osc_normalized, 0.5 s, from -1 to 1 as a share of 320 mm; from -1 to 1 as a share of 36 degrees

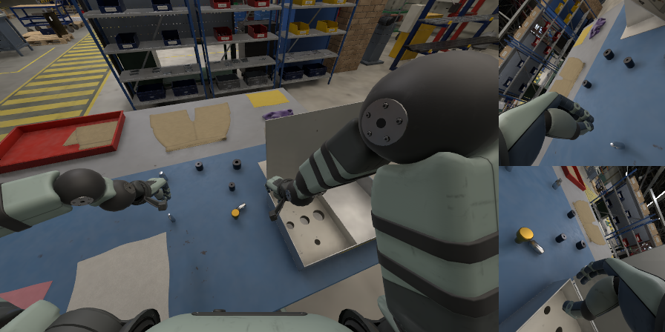R 454 -91 153, 10 -14 -99, 87 50 2, 41, tips 12 12 104, 20 66 105, 5 66 105, -9 34 55. L 425 288 183, 0 0 -100, -100 1 0, 0, tips 13 -35 105, 20 -41 105, 6 -42 105, -8 -35 51. Base. Head 0 49. Camera 132 2 684, 66 0 -75, 0 -100 0

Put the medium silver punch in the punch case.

[0.059, 0.338, -0.083, -0.114, -0.050, 0.317, -0.03, 0.000, 0.000, 0.000, 0.000, 0.000, 0.000, 0.000, 0.000, 0.000, 0.000, 0.000, 0.000, -0.053, 0.138, 0.038, 0.000, 0.000, 0.000, 1.00, 0.000, 0.000, 0.000, 0.000, 0.000, 0.000, 0.000, 0.000, 0.000, 0.000, 0.000, 0.000, 0.000, 0.000, 0.000, 0.000, 0.000]
